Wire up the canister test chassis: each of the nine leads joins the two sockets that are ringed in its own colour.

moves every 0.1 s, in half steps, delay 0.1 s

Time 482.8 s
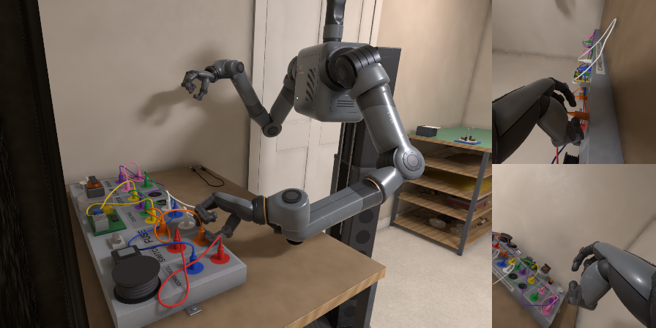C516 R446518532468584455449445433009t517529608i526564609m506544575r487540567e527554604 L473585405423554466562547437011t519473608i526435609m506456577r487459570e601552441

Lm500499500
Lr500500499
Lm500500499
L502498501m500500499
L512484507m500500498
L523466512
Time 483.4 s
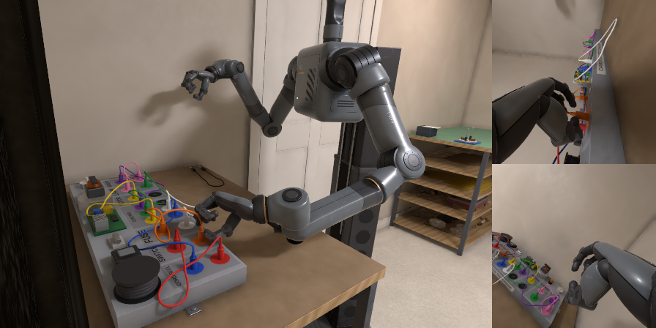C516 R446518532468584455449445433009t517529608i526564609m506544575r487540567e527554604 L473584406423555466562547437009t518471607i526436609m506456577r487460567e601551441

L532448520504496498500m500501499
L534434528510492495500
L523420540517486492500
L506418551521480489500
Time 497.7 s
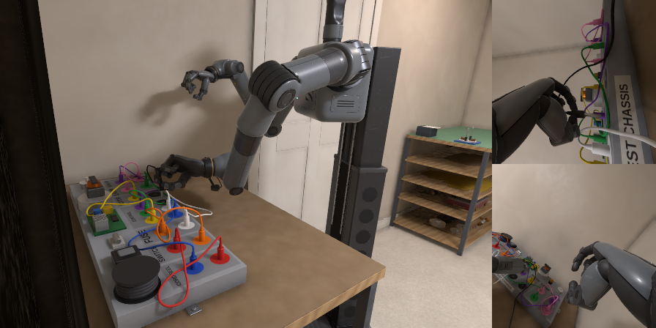C516 R446518532468584455449445433009t517529608i526564609m506544575r487540567e527554604 L437576454442536427578548461001t515467607i525444609m506455563r486457556e513505425

hold
L500500500
hold
L502500501
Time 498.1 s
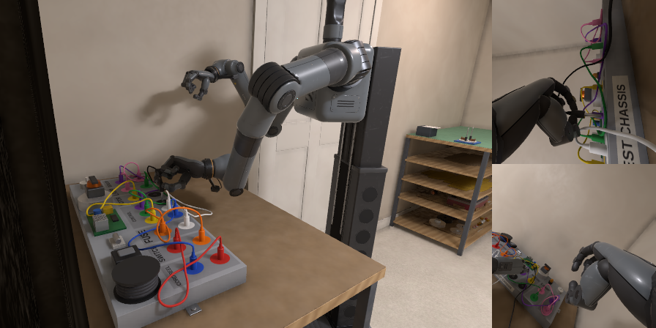C516 R446518532468584455449445433009t517529608i526564609m506544575r487540567e527554604 L437577454442536427578549461001t515467607i525444609m506455563r486457556e513505425

L503502502
L503504499
L503506499
L500510500
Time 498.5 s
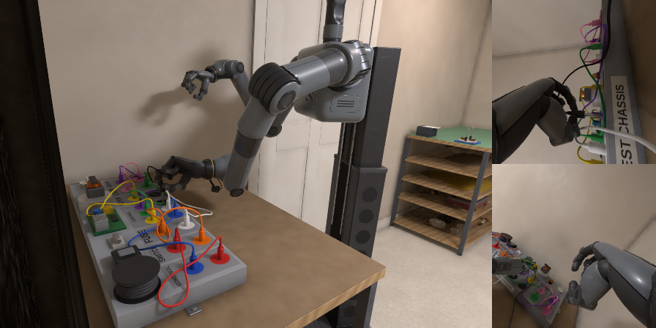C516 R446518532468584455449445433009t517529608i526564609m506544575r487540567e527554604 L437577454442536427578549461001t515467607i525444609m506455563r486457556e514506425

L500512500
L500510500
L500508500
L500506500
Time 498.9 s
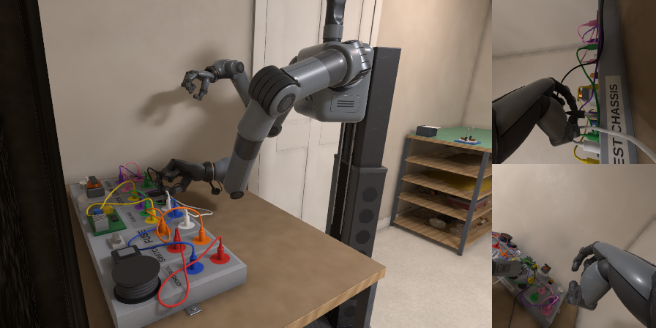C516 R446518532468584455449445433009t517529608i526564609m506544575r487540567e527554604 L437580454442536427578549461001t515467607i525444609m506455563r486457556e514507426

hold
hold
hold
L502500501498500499500
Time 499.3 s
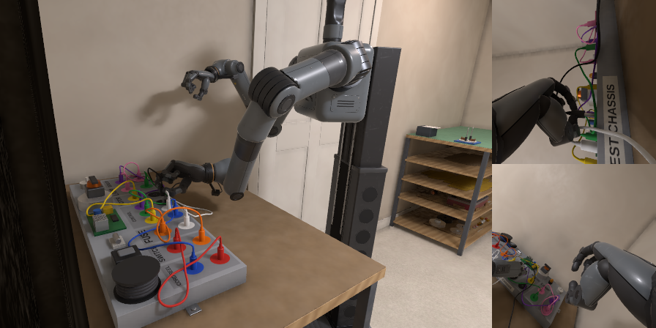C516 R446518532468584455449445433009t517529608i526564609m506544575r487540567e527554604 L437580454442536427578549461001t515467607i525444609m506455563r486457556e514508426

L501504503498500496500
L501510503e492498509
L500512500501500498500e496502507
L501514498510500495500t503490496i499509495m500500501e503498495
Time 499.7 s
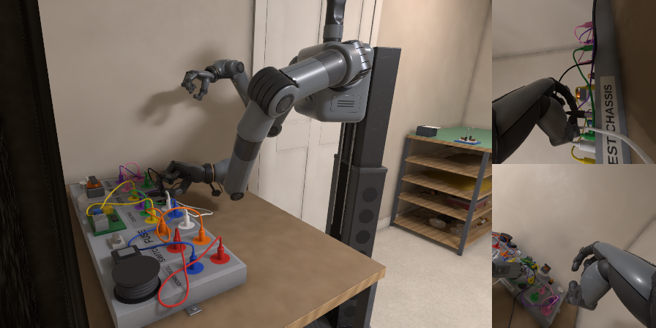C516 R446518532468584455449445433009t517529608i526564609m506544575r487540567e527554604 L437581455442536427579547461000t515467607i525444609m506455563r486457556e513508427

L501514498522498488500t504488495i499511494
L499512497527498483500t505487494i499512493
L499510497526498485500t505485493i499514492
L501516498515500491500t506483492i499515491
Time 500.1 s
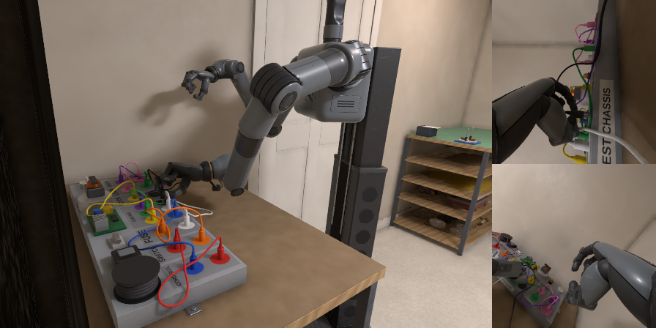C516 R446518532468584455449445433009t517529608i526564609m506544575r487540567e527554604 L437584454447551433583546469000t514466607i525445608m506455564r486457556e514506425

L502524501t507482491i499517489
L502536501t507482491
L503546499
L503554499e494524517
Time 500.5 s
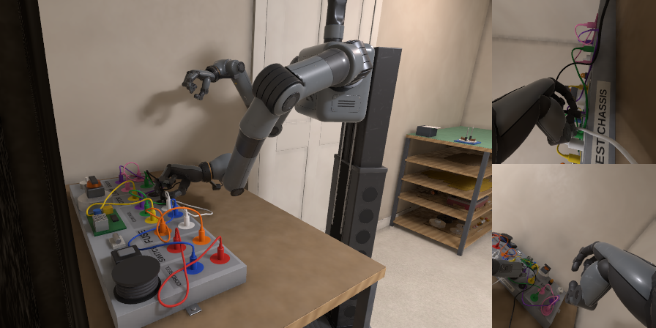C516 R447518532468584455449445433009t517529608i526564609m506544575r487540567e527554604 L437586455447554435584546471000t510463605i525444609m506455564r486457556e515506424

L502560497e496528518
L499542497
L499536497501500494500
L499520497
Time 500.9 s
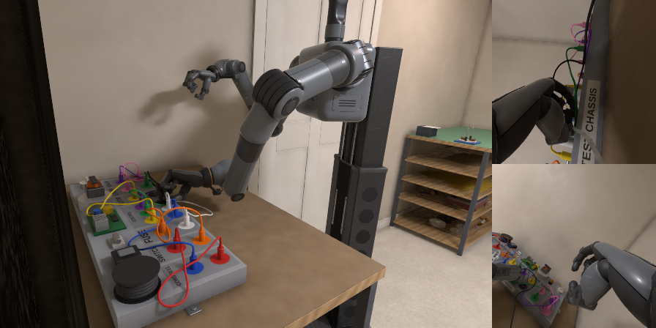C516 R447518532468583455450445433009t517529608i526564609m506544575r487540567e527553604 L437590455447554435583547471000t508461604i525444609m506455564r486456556e514509426

L499504497
L499500497
L499500497
hold
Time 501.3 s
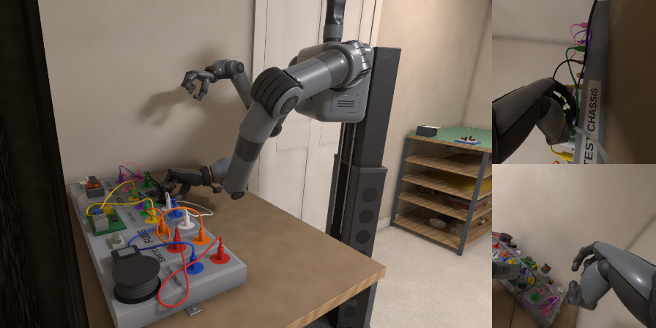C516 R446518532468584455449445433009t517529608i526564609m506544575r487540567e527554604 L437589455448556435585545471000t509462605i525444609m506455564r486457556e515508425

Li499518487
hold
hold
L499498497
L499494497
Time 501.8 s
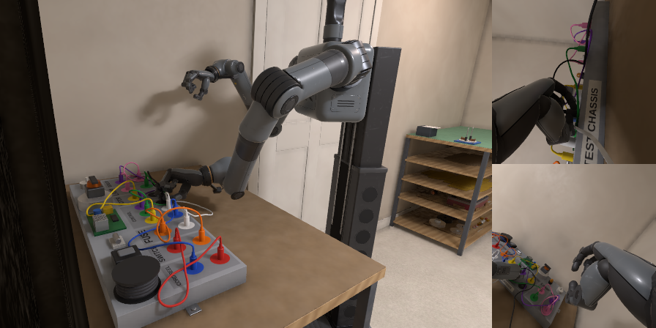C516 R446518532468584455449445433009t517529608i526564609m506544575r487540567e527554604 L437589455448556435585545471000t509462605i525444609m506455564r486457556e515508425

Lt510487494i499517489m500500499
R501500498 L499494497t510486493i499518488
Lt510484492
Lt510484492i498519487
Lm500500501
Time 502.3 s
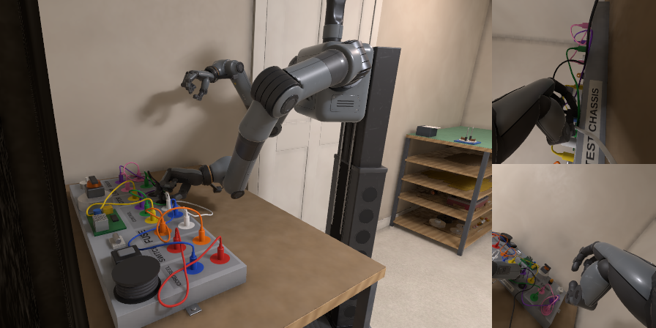C516 R446518532468584455449445433009t517529608i526564609m506544575r487540567e527554604 L437589455448556435585544470000t510462606i525445610m506455563r486457556e515507424

L499496497t508489495i499513491m500500503r500501503
L499498497t506500499i500500496m500502507r500501505
Lt504508502i501492499m500500507r500502508
R502500501 L499496497t505509502i501491499m500500506r500501507
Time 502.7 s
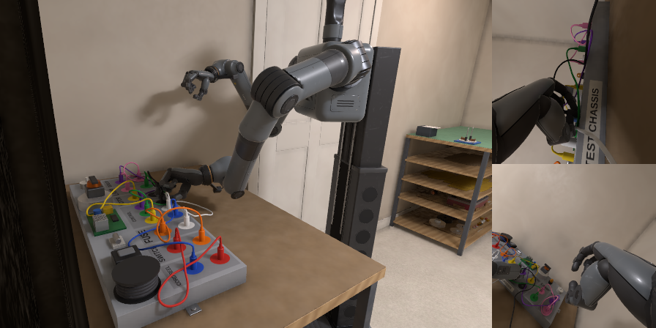C516 R446518532468584455449445433009t517529608i526564609m506544575r487540567e527554604 L437589455448556435585544471000t510464606i525444609m506457568r487458559e515507424

L498488499t506509502i501491500m500499507r500501507
L497480501t507507501i500496500m500500507r500501507
L498478499t507505501i500499500m500499506r500501505e500480493
L500482500m500499504r500501500e498482496
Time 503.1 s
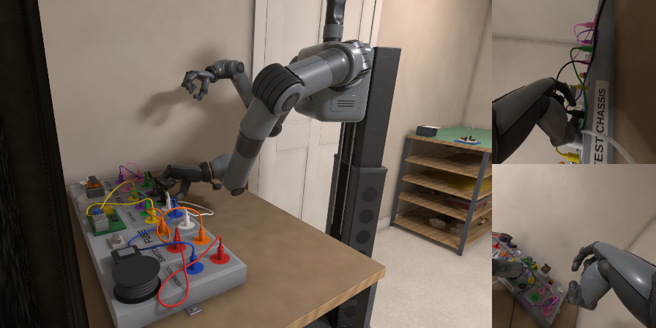C516 R446518532468584455449445433009t517529608i526564609m506544575r487540567e527554604 L437586455448556435585544471011t518473607i526434609m506457575r487460569e515506423

L500486500i500501500r500500498
Lt498499500
Lt497497499m500500499
Lr500500499
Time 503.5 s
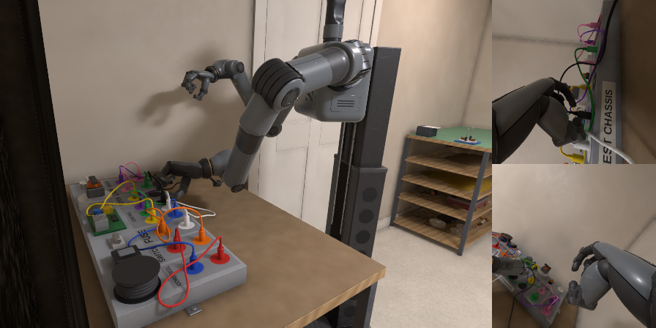C516 R446518532468584455449445433009t517529608i526564609m506544575r487540567e527554604 L437583455448556435585544471012t520474608i526435609m506456578r487460568e515503423

Lt498498500
Lm500500499
L502496501
L508484510m500501498
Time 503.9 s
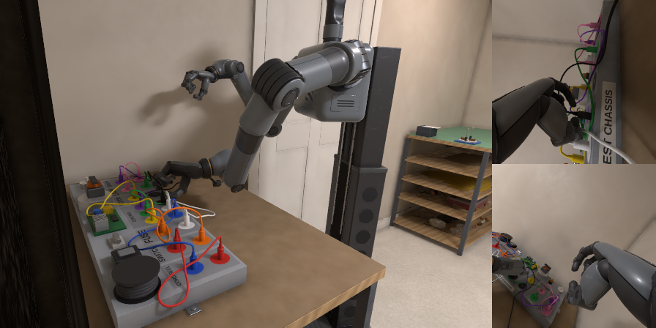C516 R446518532468584455449445433009t517529608i526564609m506544575r487540567e527554604 L437583455448556435585544471009t517472608i526436609m506456576r487460567e515503423

L515468521502500501500
L522452533509500501500m500500499
L524442538517498499500e508468484
L519434538527498498500e513462480
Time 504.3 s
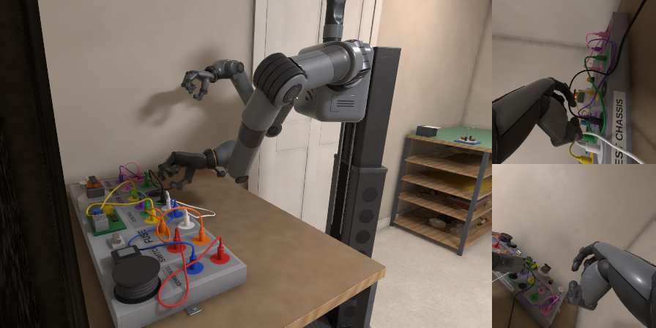C516 R446519532468584455449445433009t517529608i526564609m506544575r487540567e527554604 L441576460448559438585546473009t517472608i526436609m506456575r487460567e516501421

L512434538534498495500e515460479
L505446545536496494500
L499462558536496494500
L495480570537496493500
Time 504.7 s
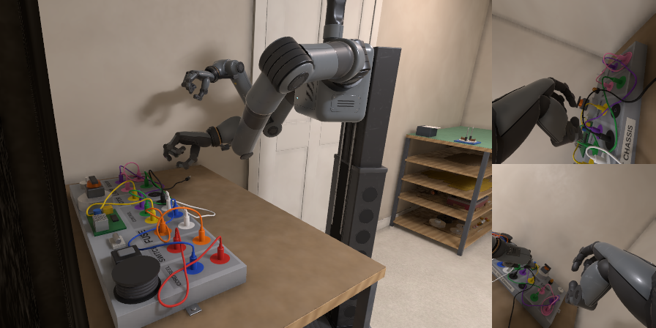C516 R446518532468584455449445433009t517529608i526564609m506544575r487540567e527554604 L444564470452574453587547487009t517472608i526436609m506456575r487460567e518493417

L494496574536496491500e481510519
L495506577537498490500e478514524
L494508574537498490500e481518523
L495512572535496489500e480520525
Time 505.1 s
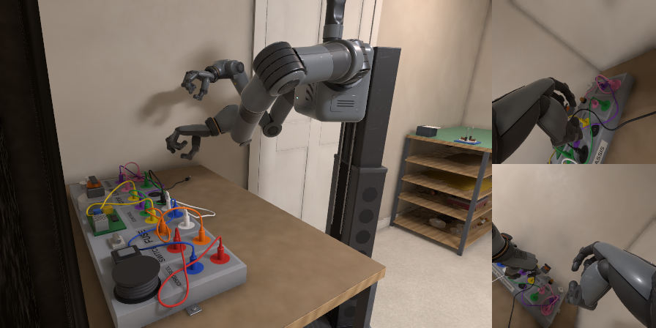C516 R446519532468584455449445433009t517529608i526564609m506544575r487540567e527554604 L443564486459588474591542501009t517472608i526436609m506456575r487460567e515495420

L494512574533496488500
L495514577534498486500
L494516574536498484500
L495522572534498483500e485524528
